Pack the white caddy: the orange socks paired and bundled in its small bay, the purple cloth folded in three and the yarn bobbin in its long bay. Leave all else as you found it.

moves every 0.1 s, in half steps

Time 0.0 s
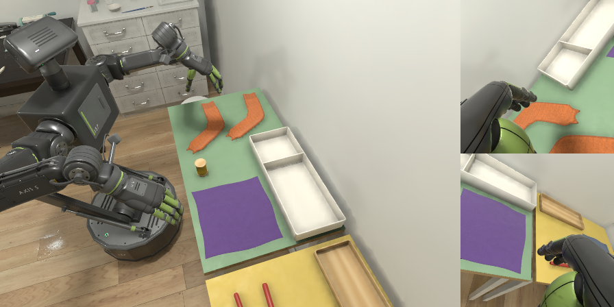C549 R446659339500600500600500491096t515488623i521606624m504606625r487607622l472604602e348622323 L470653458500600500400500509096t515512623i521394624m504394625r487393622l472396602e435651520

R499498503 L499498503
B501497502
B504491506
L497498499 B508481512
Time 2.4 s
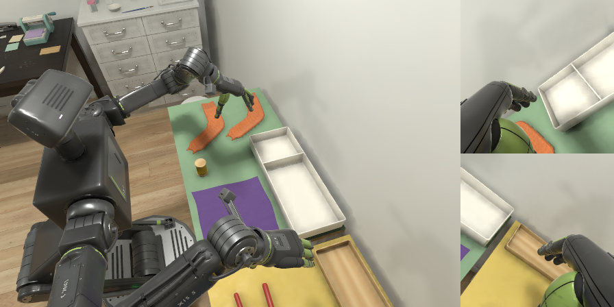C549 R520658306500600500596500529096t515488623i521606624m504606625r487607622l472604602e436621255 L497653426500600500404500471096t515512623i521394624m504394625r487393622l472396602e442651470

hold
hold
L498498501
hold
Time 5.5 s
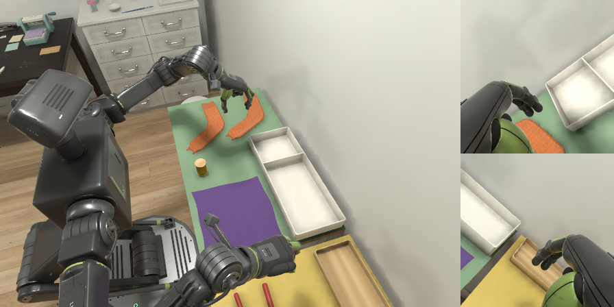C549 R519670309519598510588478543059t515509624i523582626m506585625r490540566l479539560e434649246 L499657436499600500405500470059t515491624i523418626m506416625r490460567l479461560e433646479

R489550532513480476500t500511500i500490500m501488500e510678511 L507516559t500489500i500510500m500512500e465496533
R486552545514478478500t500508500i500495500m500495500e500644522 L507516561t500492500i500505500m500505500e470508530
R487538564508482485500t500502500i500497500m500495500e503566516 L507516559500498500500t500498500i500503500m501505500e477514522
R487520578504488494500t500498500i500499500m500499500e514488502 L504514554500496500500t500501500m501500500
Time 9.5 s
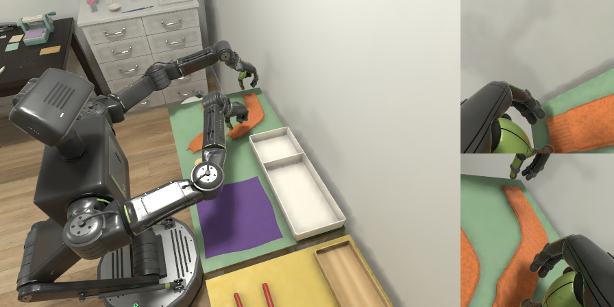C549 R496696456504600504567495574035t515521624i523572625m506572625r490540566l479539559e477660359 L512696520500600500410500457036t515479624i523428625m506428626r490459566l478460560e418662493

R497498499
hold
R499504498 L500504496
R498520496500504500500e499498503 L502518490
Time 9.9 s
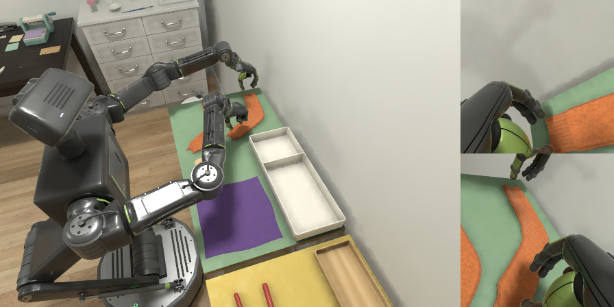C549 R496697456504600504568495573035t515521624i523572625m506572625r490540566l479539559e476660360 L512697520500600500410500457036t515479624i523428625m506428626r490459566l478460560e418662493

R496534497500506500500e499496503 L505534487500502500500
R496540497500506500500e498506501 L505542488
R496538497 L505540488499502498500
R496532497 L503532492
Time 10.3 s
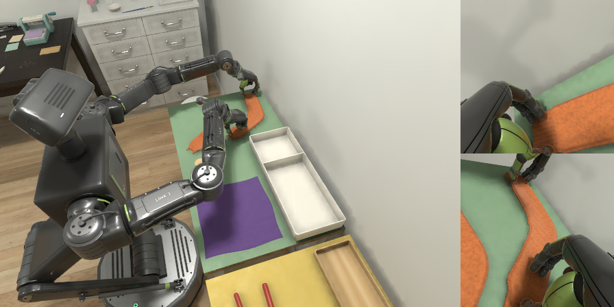C549 R496706456504600503570495571035t515521624i523572625m506572625r490540566l479539559e476661359 L514706518500600499409500458036t515479624i523428625m506428626r490459566l478460560e418666492

R499522498 L498520496
R499508498
Lm500500499
L499498498
hold
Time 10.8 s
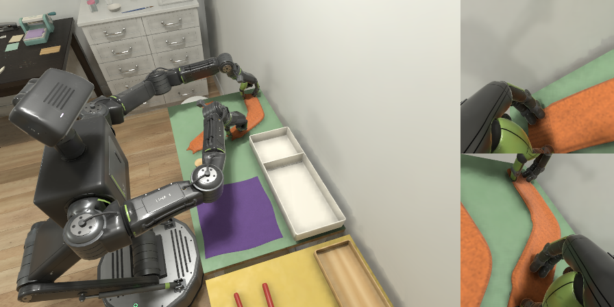C549 R496708456503600503570495571035t515521624i523572625m506572625r490540566l479539559e476663359 L514708518500600499409500458036t515479624i523428625m506428625r490459566l478460560e417668492

R499500498
R499504498t500500501 L499502498
R499506498 L499504498
hold
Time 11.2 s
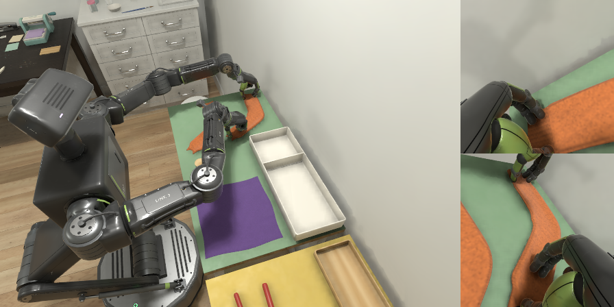C549 R496708456503600503570495571035t515522624i523572625m506572625r490540566l479539559e476663360 L514709518501600500409500458036t515479624i523428625m506428625r490459566l478460560e418668492

Lm500499501
R501508497 Li500499501
hold
Rt501505500i500496500m500496500 L499504498t500495500i500504500m500504500
Li500506500m500505500
R501510497t500506500i500496500m500496500 L496506497t500495500
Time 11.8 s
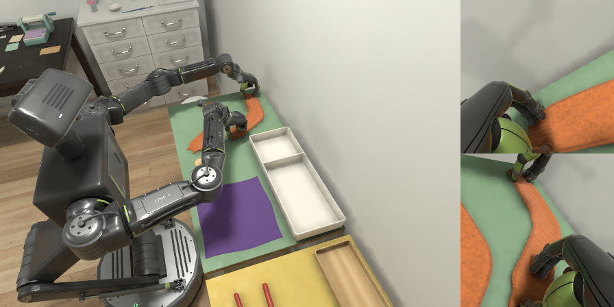C549 R496708456503600503570496571032t515522625i523569625m506569625r490540566l479539559e476663360 L514708518501600500409501458030t515476624i523431626m506431625r490459566l478460560e418668492

Ri500496500m500496500 Lt500496500i500505500m500505500
R501510497t500507499i500496500m500496500 L497506499t500496500i500506500m500504500
Rt501507499i500496500m500496500 Lt500496500i500506500m500505500
Rt501507499i500496500m500496500 Lt500495500i500506500m500504500
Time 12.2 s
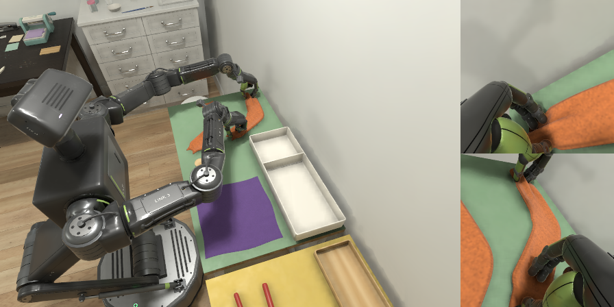C549 R495708456503600503570496571025t514525625i523565625m506565625r490540566l479539559e476663360 L514708517501600500409501458019t515471624i524437626m506437625r490459566l478460560e418668492

Rt501506500i500496500m500496500 Li500506500m500504500
Ri500496500m500496500 L497508499t500495500i500506500m500504500
Rt501506500i500495500m500496500 Lt500495500i500507499m500504500
Rt501507499i500495500m500496500 Lt499495500i500507499m500504500
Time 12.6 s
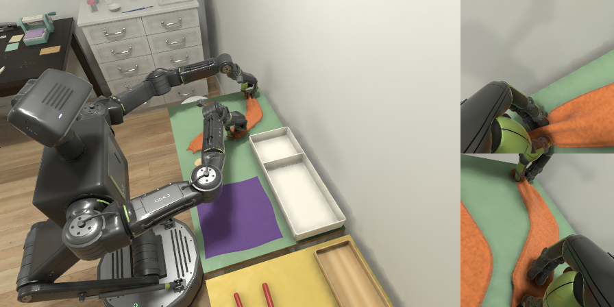C549 R495708456503600503570496571019t514526625i523560625m506561625r490540566l479539559e476663360 L514708518501600500409501458010t516467625i524443626m506441625r490459566l478460560e418668492

Rt501508499i500495500m500495500 Lt499495500i500506500m500504501
Rt501508499i500495500m500495500 L499508498t499495500i500505500m500504501
Ri500495500m500495500 Lt500494500i500505499m500505500
Rt501506500i500495500m500495500 Lt500495500m500506500
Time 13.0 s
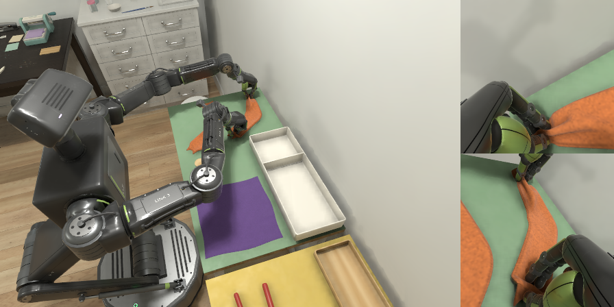C549 R495708456503600503570495571008t515531625i524555626m506555625r490540566l479539559e476663360 L514708517501600499409501458001t515464625i524449626m506446626r490459566l478460560e418668492

Rt500506500i500494499m500495500 L497510499t500497499m500506500
Rt500506500i500494499m500495500 Lt500492498i498504499m500503499
Rt500508499m500495500 Lt502478492i496510496m499508495r500500498l501500498
R505502497t501509499 L499502498t504466485i494515493m498513491r500500497
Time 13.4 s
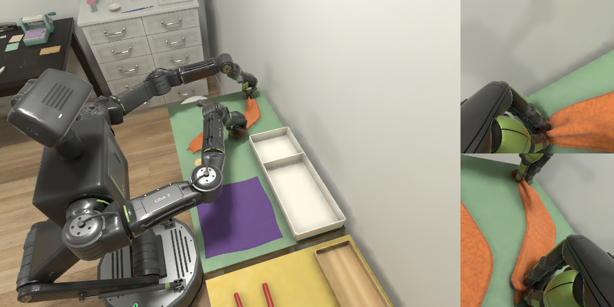C549 R495708456503600504570495571000t514534625i524548625m507549626r490540566l479539559e476663360 L514708517501600500409501458000t515463626i524450626m507449626r490459565l479460559e418668492

R513484500502502499500t501509499 L504482498t505460480i493519491m498516490l501500497
R521460501t501514496i498496499m499494497r500500499e500474504 L512458497i493518491r500500497
R521438501501500497500t503527489i496489495m498487492r500500497l500500498e499450507 L514434493i491515493r500500497l500500498
R521430501503500496500t505538481i494483492m497481488e495450507 L513426489t505462481i493517492l500500498
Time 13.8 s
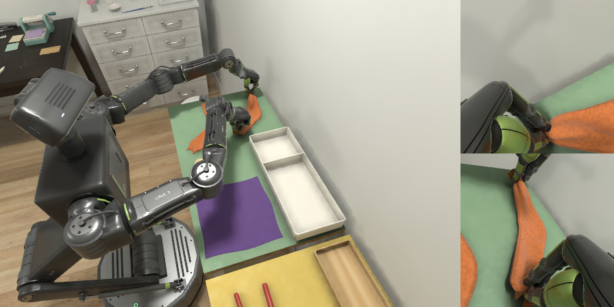C549 R500701457504600504571495571000t515537626i524547625m506549626r490540565l479539559e476657360 L516701517500600499409500458000t514462625i525451625m506449625r491460562l479460556e421664491

R521438501t505538481r500500497l501500497e494462510 L512434492r500500497l500500498
R516456501i494486493r500500497e493480512 L510454493501502502500l500499498
R507474501r500500497l501500498 L505474497r499500497l500499498
Ri495485492r500500497l500500498 Li494518491r499499498l500499498
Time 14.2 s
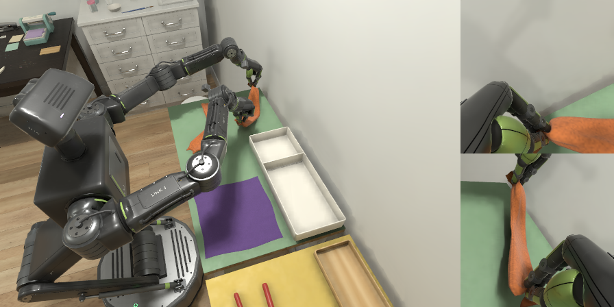C549 R503691458505600505571493571000t514538625i523546624m506549626r490540562l480539556e475651361 L519691516500600500409499459000t513462625i524451625m506449625r490460559l479460554e425659488

Rr500500497l500500498 Lr500499498l500499498
Rl500500498 Ll500499498
Rr500501497l500501498 Lr500499499
Rl500501498
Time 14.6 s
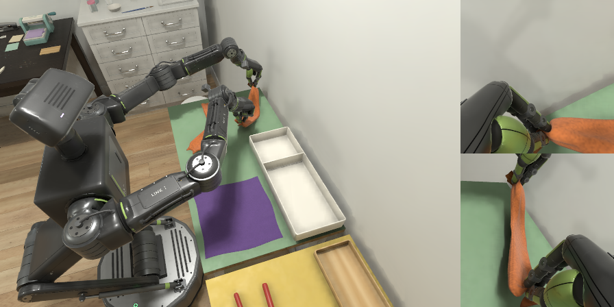C549 R503691458505600505571493571000t514538625i523547624m506549626r491540559l479540553e475652361 L518691516500600500409499459000t514461625i525451625m506449625r490459557l478458551e425659488

Lr499499499
R490494489500498500500r499501499l500501499 L488494488500498500500r499499499
R476488474500494500500e515490475 L469488473500494500500
R462478459500490500500r499501499l500501499e522472454 L449480458502492499500
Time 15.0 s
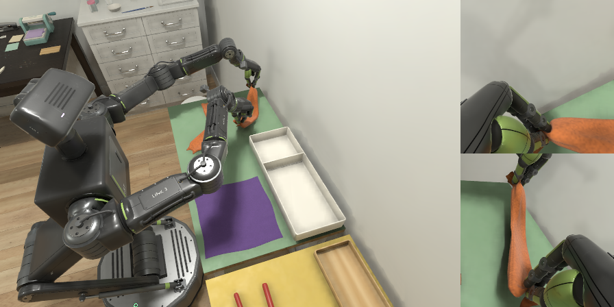C549 R502691457505600505570493571000t514538625i523547624m506549626r490541557l479541552e477651358 L517691515500600499409499458000t514461625i525451625m506449625r490458556l478458551e421660491

R450474444500488500500r500501499e525468446 L431476445500490500500r500499500
R442476441498488501500r500502499e521478447 L422476440498490501500
R437482444499488503500e517486449 L417482445498490501500
R426494458499488503500 L413494458498492501500
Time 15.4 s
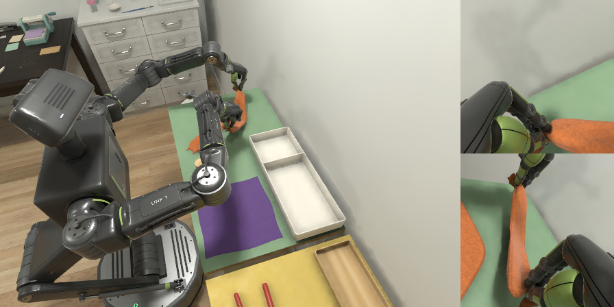C549 R490686445505600505563493577000t514538625i523547624m506549626r490543556l478542551e482645345 L502686504501600500413501451000t514461625i525451625m506449625r490457556l478458551e406661499

R416510479 L407510479499494503500
R413526496498496501500 L406528495
R416540505 L413540505
R427550509 L428548508498500501500
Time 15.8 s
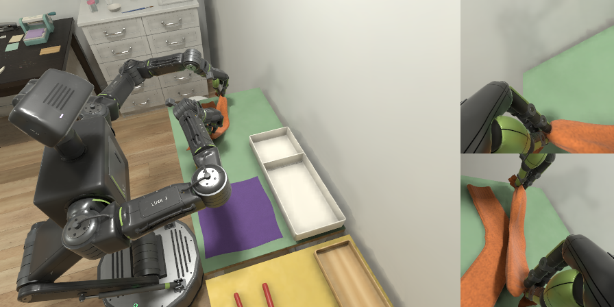C549 R470691442504600505559494580000t514538625i523547624m506549626r490543556l478542551e482647347 L480692500500600500415500448000t514461625i525451625m506449625r490457556l478458551e387663504

R443554506 L444552508
R457552503 L457552503
R466548503 L468548502
R478534500 L478534500
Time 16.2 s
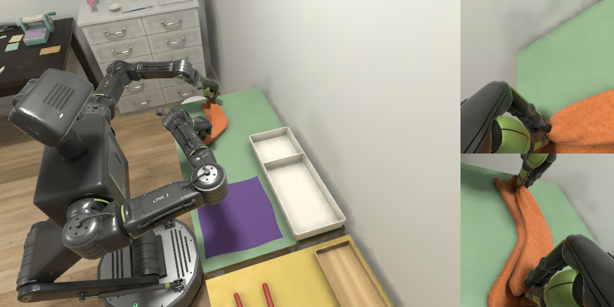C549 R460703443503600504560494580000t514538625i523547624m506549626r490543556l478542551e480653353 L470703502500600500415500448000t514461625i525451625m506449625r490457556l478458551e374663504

R488514499 L488514499
hold
hold
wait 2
L500496500
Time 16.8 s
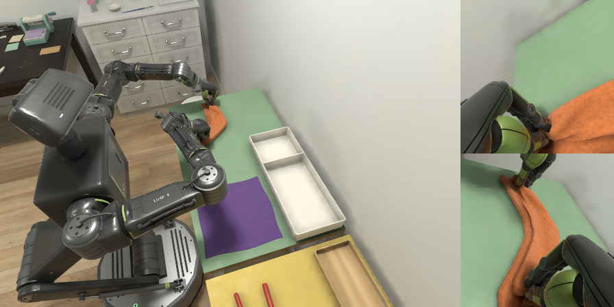C549 R459705444503600504559495580000t514538625i523547624m506549626r490543556l478542551e480654353 L468706502500600500415500448000t514461625i525451625m506449625r490457556l478458551e372663504

hold
hold
hold
L490498494
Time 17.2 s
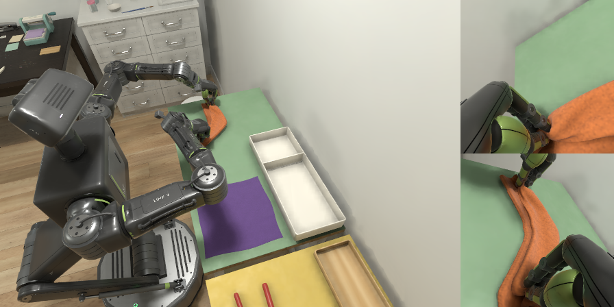C549 R459705444503600504559495580000t514538625i523547624m506549626r490543556l478542551e480654353 L468705502500600500415500448000t514461625i525451625m506449625r490457556l478458551e373663504

Rt505536482 L480500492i493517492
Rt504526488i497493496m499490493r500499502l500499501 L484498494t504474488i496509496m499508494r500501502l500501501
R499496498t502505496i500508501m500506498r500499504l501498505 L494496496t502495496i499494500m500494498r500503504l500501503
Rt501490499i502518501m500517499r500496507l501497506 L499494498t501510499i499483501m501485500r500502508l501502506
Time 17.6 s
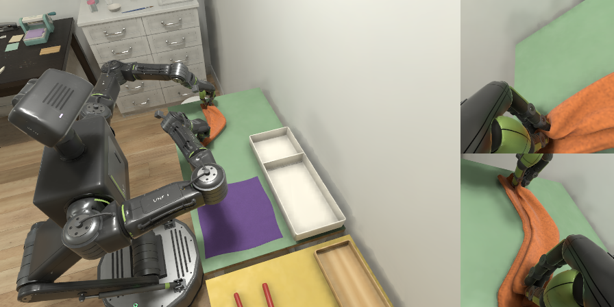C549 R459705444503600504559495580000t515539624i523552625m507553625r490542559l479540554e480654353 L466705502500600500415500448000t514461624i524448626m505446624r490459559l478459553e370662504

R499490498t500487500i501517501m499517500r500498508l501499507 L501490497t502513500i501483500m501484501r500501505
R499464498t500486501i500515499m499514500r500499505l500500504 L499476498t501515501i499484499m501488501
R500436496t500494501i499506500m499505501r500501503l500500503 L498458496t500507500i500494499m500496500r500500502l500500502
R507416483500502500500m500501500r500500501l500500501 L497440495t500501500
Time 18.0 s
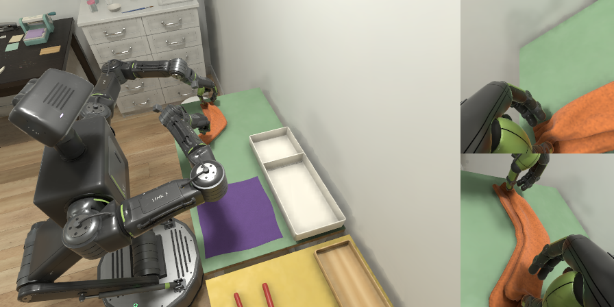C549 R459696443503600504560495580027t515526624i524568625m506569625r490540565l479539559e480651353 L466699501500600500415500448028t515475624i524431625m506432625r490459564l478461558e370661504

R516412465498504501500t500497500i500502500m500502500r500500501e503428470 L498430487500498500500i500501500r500500502l500500502e511486504
R532434438498508501500i500502500e510434444 L497436466500494500500r500500502
R545464415500512500500e520468421 L494450443500490500500t500506500i500494500m500494500
R552482406499514503500e523492411 L494472427501488502500t500509500i500492500m500491500
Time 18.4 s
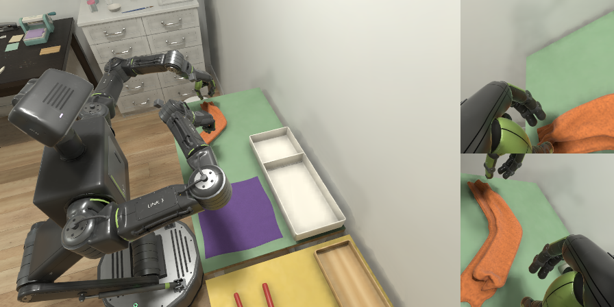C549 R467684429503600504565495576032t515523624i523570625m506571625r490540566l479539560e482639340 L465687493500600499418500443033t515477624i524429625m506429625r490459566l478461559e375659504

R554488405499514503500e518498409 L493488421501486502500
R554490405498514501500 L492496419500484500500
R553490403498514501500 L492498419500484500500m500499500
R552488406498512501500 L492496419500486500500
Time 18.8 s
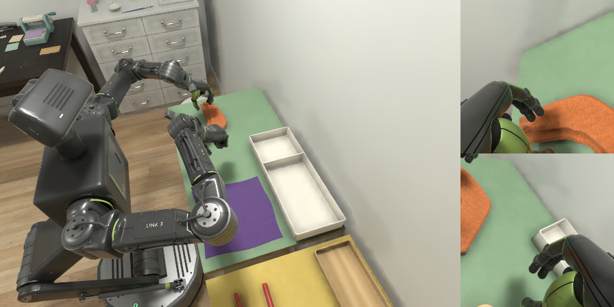C549 R478682410502600503572496569032t515523624i523570625m506571625r490540566l479539560e485640319 L464687478501600500424500435044t515482624i524424625m506423625r490459566l478461559e385660504

R554490405496512502500 L491496418501486502500
R553490403496514502500e486502407 L491496418501486502500e574488484
R553490403498514501500e478502406 L492498419501486502500e575470481
R553488403498514501500e473506409 L492498419500484500500e577460476
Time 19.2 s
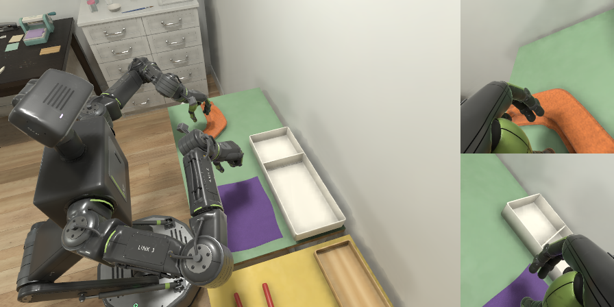C549 R491680387502600501580498561032t515523624i523570625m506571625r490540566l479539560e482641297 L462686458500600500433500426044t515483624i524424625m506423625r490459566l478461559e401658501

R553488403498514501500e469510415 L492502419498486501500e574450468
R553488403498514501500e465512419 L492516428499488503500e566454470
R550490407499514503500e464512426 L492532444501488502500e555472471
R544492421499512503500 L496540469e531490482
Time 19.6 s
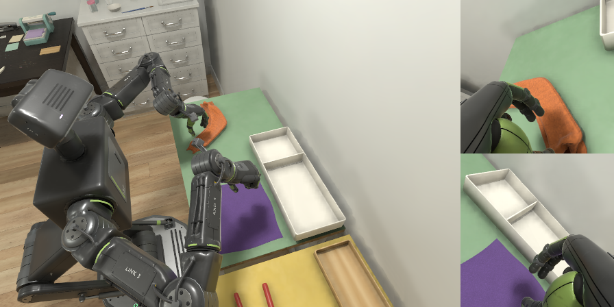C549 R503678366500600501586500552032t515523624i523570625m506571625r490540566l479539560e474644279 L460692444500600501440500420044t515483624i524424625m506423625r490459566l478461559e416649494

R535492439498508501500 L497538490e505492497
R519494466 L498524501e495496504
R504496489499502498500
L498500501
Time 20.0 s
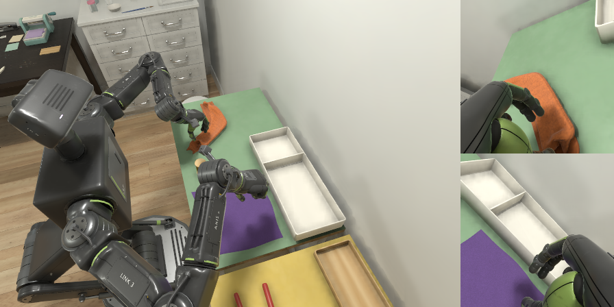C549 R506677359500600500587500549032t515523624i523570625m506571625r490540566l479539560e471645273 L460696443500600500440500420044t515483624i524424625m506423625r490459566l478461559e416648493

hold
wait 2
R496496502
R497496504 L496498502
R497498504
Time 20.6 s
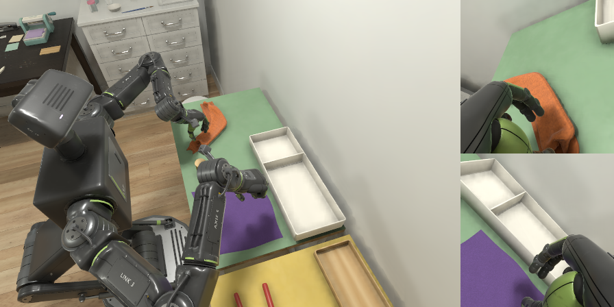C549 R506677360500600500587500549032t515523624i523570625m506571625r490540566l479539560e471645273 L460696443500600500440500420044t515483624i524424625m506423625r490459566l478461559e416648493

hold
hold
R497498499
L501508502501500497500e498496501
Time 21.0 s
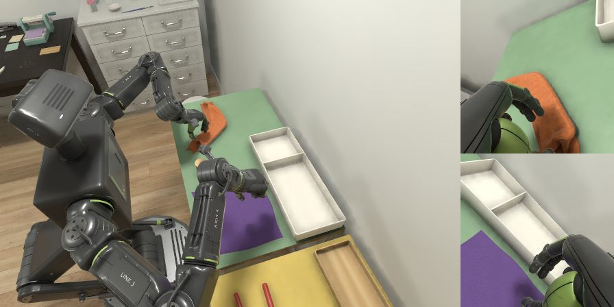C549 R506677360500600500587500549032t515523624i523570625m506571625r490540566l479539560e471645274 L460696443500600500440500420044t515483624i524424625m506423625r490459566l478461559e416648493

L502526508505500496500e499496498
L503538510506500495500e500496500
L502544508505500496500e502498499
L500542504e504494498
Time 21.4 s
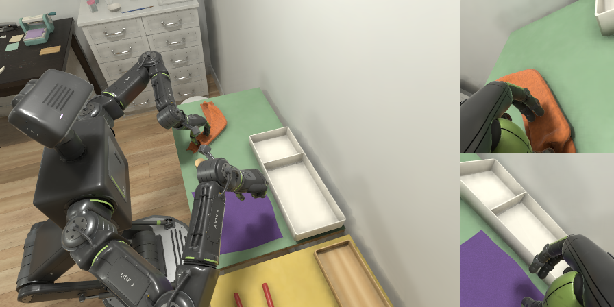C549 R506677360500600500587500549032t515523624i523570625m506571625r490540566l479539560e471645273 L461704445503600503440504420044t515483624i524424625m506423625r490459566l478461559e416648493

L499536503e507492492
L498522501e505488496
hold
L496512502
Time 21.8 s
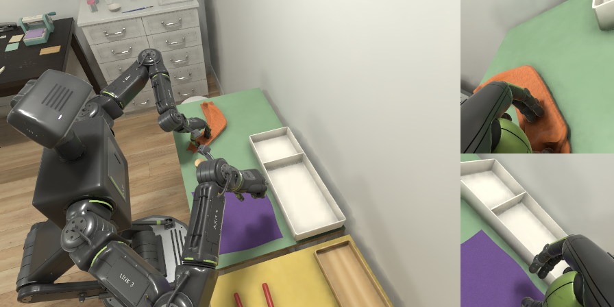C549 R506677360500600500587500549032t515523624i523570625m506571625r490540566l479539560e471645273 L461708445503600503440505420044t514483624i524424625m506423625r490459566l478461559e417645493

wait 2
Lt502500501i500499501
Lt501495500i500504500m500505500
hold
L498514501i500505500
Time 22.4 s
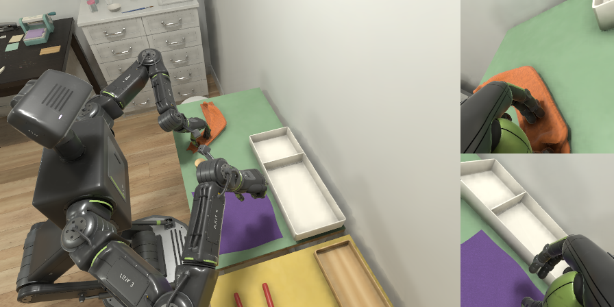C549 R506677360500600500587500549032t515523624i523570625m506571625r490540566l479539560e471645273 L461708445503600503440504420040t514482624i524427625m506427625r490459566l478461559e417645493

Lt501500500i500504500m500504500
Li500504500m500504500
Li500505500m500504500
L497512504503500501500i500505500m500504500
L496512502i500505500m500504500
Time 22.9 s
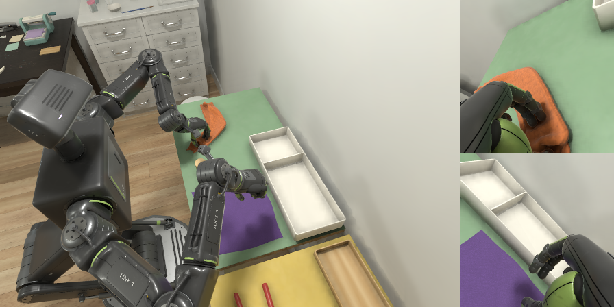C549 R506677360500600500587500549032t515523624i523570625m506571625r490540566l479539560e471645273 L461708445503600503440505420036t514483624i524433625m506432625r490459566l478461559e417645493

Li500505500m500504500
Li500505500m500504500
Li500505500m500504501
Li500506500m500504501
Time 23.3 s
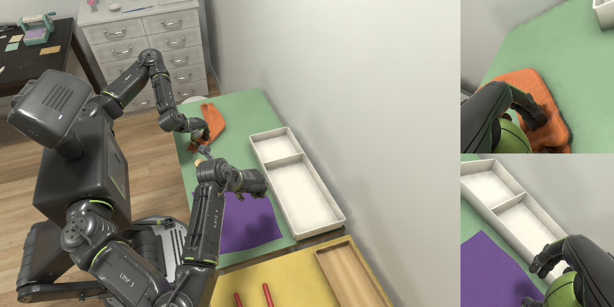C549 R506677360500600500587500549032t515523624i523570625m506571625r490540566l479539560e471645274 L461708445504600504440505420031t514483624i524438626m506437625r490459566l478461559e417645492

Li500506500m500505500
L496512502i500506500m500506500
Li500507500m500505500
L496512500i500507499m500505500
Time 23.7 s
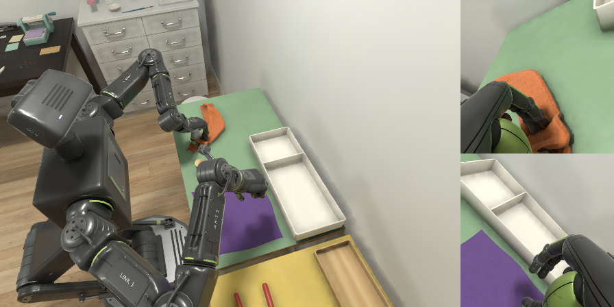C549 R506677360500600500587500549032t515523624i523570625m506571625r490540566l479539560e471645274 L462708446504600504440505420026t514484624i524443626m506442625r490459566l478461559e417645492

Li499507499m500505500
Li499507499m500505500
Lm500505500
Li500504499m500505500
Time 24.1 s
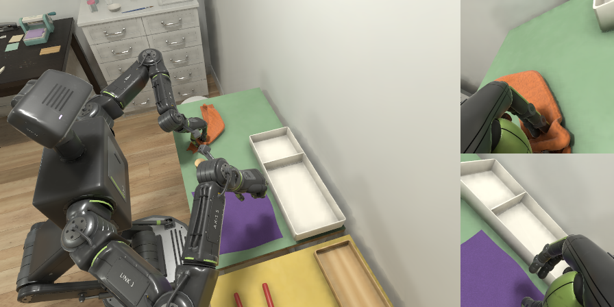C549 R506677360500600500587500549032t515523624i523570625m506571625r490540566l479539560e471645274 L461708445504600504440505420018t514483624i524452625m506449625r490459566l478461559e417645492

L500502504499498503500m500505500
L506486513499496503500t501490499i499502499m500502499
L512466521498494501500t502476496i497508497m499507496r500500497l501500498
L517450525496492502500t503465490i495513493m498512492
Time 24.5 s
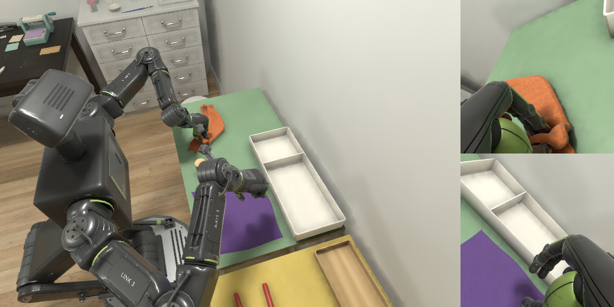C549 R506678360500600500587500549032t515523624i523570625m506571625r490540566l479539560e471645273 L463705448502600503443503418004t515474623i523455624m506454624r490459566l478461559e415644493

L516446523495490503500t503469489i495513493m498513492r500500497l501500497
L512452521496492502500t503471488m498512493r500500497
L508466516498496501500t503471488m498513493l501500498
L504484507t503470488r500500497l500500498
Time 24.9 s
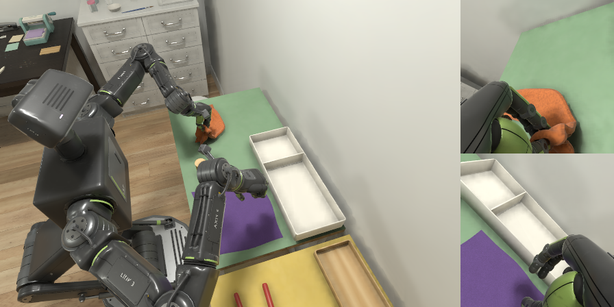C549 R506677360500600500587500549032t515523624i523570625m506571625r490540566l479539560e471645274 L466695453500600500447500415000t516470623i524455624m506456623r490460561l479460555e411640495

Lt503469487r500500497l500500498
Ll500500498
Lt503468487r500499497l500499498
Ll500499498
Lr500499498
Lr500499498l500499499
Ll500499499
Lr500499499
